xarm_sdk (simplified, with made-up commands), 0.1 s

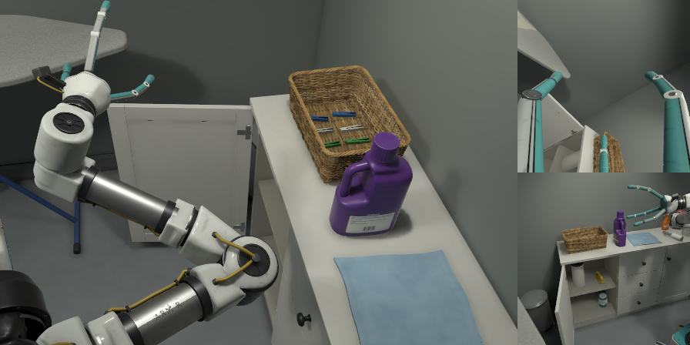R 369 350 1237, 48 87 -11, 81 -40 42, 175, tips 0 -96 200, 83 48 200, -83 48 200. Base. Camera 188 -578 1863, 35 59 -72, 89 -46 6
arm.set_servo_cartesian([368.6, 349.6, 1236.9, 104.3, -64.1, 138.1])
arm.set_gripper_position(850)
arm.move_thumb(0.0, -96.2, 199.6)
arm.move_index(83.2, 48.0, 199.6)
arm.move_middle(-83.2, 48.0, 199.6)
base.move(0.0, 0.0, 0.0)

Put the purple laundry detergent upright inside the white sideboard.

arm.set_servo_cartesian([366.6, 350.8, 1237.2, 104.2, -63.9, 138.1])
base.move(19.2, -4.1, 1.1)
